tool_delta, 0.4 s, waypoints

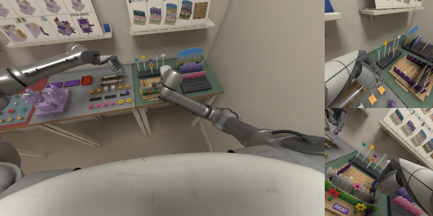R 4 509 510, -4 95 30, -17 -30 94, 0, tips 18 45 133, 18 56 135, 7 48 68, -11 47 60. L -256 484 546, 50 85 -20, -23 -9 -97, 3, tips 16 -37 134, 17 -65 136, 7 -47 80, -11 -43 71. Base. Camera 620, 0 86 50, 100 0 0

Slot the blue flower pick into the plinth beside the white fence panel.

R500498508501500500500t505538477i510457470m500499500r500499500 L499500500500500500499t500500499i500499499m500501499r500500500 B500500500
